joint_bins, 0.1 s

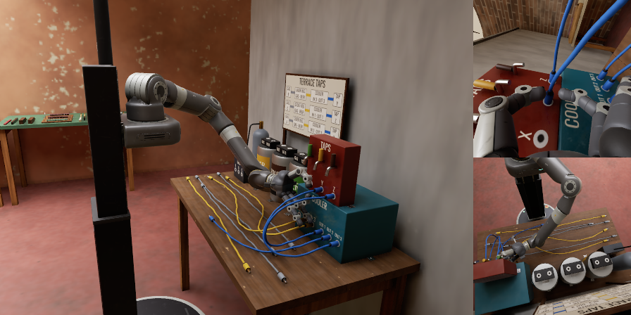R joints -39 102 -46 92 -74 56 -31, 593 -293 226, 27 -96 8, -9 -11 -99, 21, tips 0 -23 158, 30 124 158, 0 21 160, -30 124 157. Torso joints 958. Base. Camera -150 -1258 696, 40 87 -28, 91 -41 2

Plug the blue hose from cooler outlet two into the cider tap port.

119 126 134 138 130 130 132 32 128 128 128 128 128 128 128 128 128 128 128 128 128 128 128 128
